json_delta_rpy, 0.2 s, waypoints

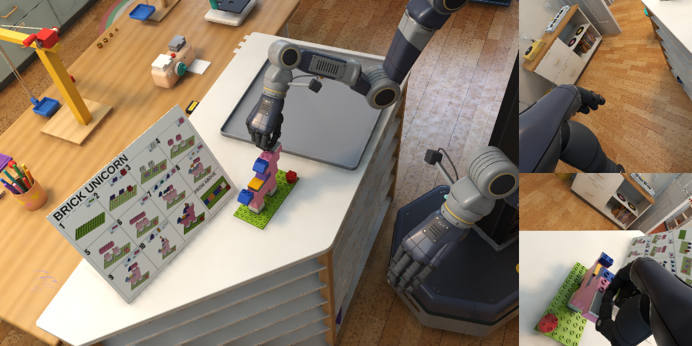R 562 -260 150, 5 3 -100, 89 45 6, 0, tips 17 40 106, 19 52 107, 6 43 75, -10 40 66, -22 39 59. L 515 232 236, 0 0 -100, -100 0 0, 96, tips 15 12 123, 21 -106 124, 4 -106 125, -13 -107 122, -28 -104 102. Base. Camera 909 553 1139, -22 -59 -78, -86 49 -14

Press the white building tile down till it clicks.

{"right": {"position": {"x": 1.3, "y": 1.6, "z": -12.4}, "rotation": {"roll": 0.1, "pitch": 0.6, "yaw": 0.3}, "thumb": {"thumb_x": 0.1, "thumb_y": 2.4, "thumb_z": 1.1}, "index": {"index_x": -0.1, "index_y": -0.4, "index_z": 0.4}, "middle": {"middle_x": 0.1, "middle_y": 0.5, "middle_z": -0.5}, "ring": {"ring_x": 0.3, "ring_y": 0.2, "ring_z": -0.2}, "little": {"little_x": 0.8, "little_y": -0.2, "little_z": 0.4}}, "left": {"position": {"x": 1.3, "y": -0.7, "z": -0.7}}}
